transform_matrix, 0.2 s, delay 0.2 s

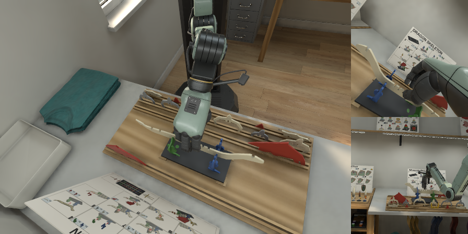R 709 -2 157, 9 -3 -100, 93 -35 9, 16, tips 19 39 149, 31 74 150, 8 74 150, -13 49 80. Base. Camera 936 26 656, -52 -17 -84, -10 99 -14
matrix: 0.352 0.932 0.088 0.709 0.936 -0.351 -0.031 -0.002 0.002 0.093 -0.996 0.157; gripper: 0.016; thumb: 0.019 0.039 0.149; index: 0.031 0.074 0.150; middle: 0.008 0.074 0.150; ring: -0.013 0.049 0.080
base: 0.000 0.000 0.000

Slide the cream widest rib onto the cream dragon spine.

matrix: 0.353 0.932 0.088 0.709 0.936 -0.351 -0.031 -0.002 0.003 0.094 -0.996 0.156; thumb: 0.019 0.038 0.149; middle: 0.008 0.075 0.150
